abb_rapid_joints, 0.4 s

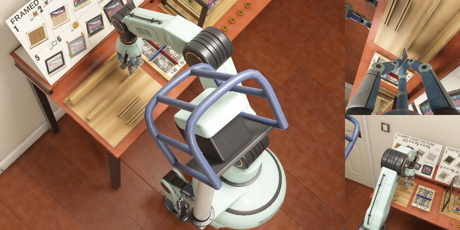R joints -8 22 97 -1 59 -2, 453 64 149, -13 -1 -99, 98 18 -13, 0, tips 0 -9 146, 6 4 146, -6 3 146. Torso joints 248. Base. Camera -124 543 1675, 20 -29 -94, -63 -77 10
MoveAbsJ [-7.8,22.5,97.1,-1.0,58.9,-2.1], vmax, fine, tool0;
g_MoveTo 0.0;
Set_thumb [0.0,-8.7,145.8];
Set_index [6.1,3.8,146.0];
Set_middle [-5.7,3.4,146.2];
Set_torso [247.5];
Set_base [0.0,0.0,0.0];

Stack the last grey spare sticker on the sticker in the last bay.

MoveAbsJ [3.1,17.9,107.6,-0.3,50.8,-13.7], vmax, fine, tool0;
Set_thumb [0.0,-0.9,141.8];
Set_index [-4.1,-1.8,139.8];
Set_middle [4.6,-2.3,140.0];
Set_base [0.0,0.2,0.0];
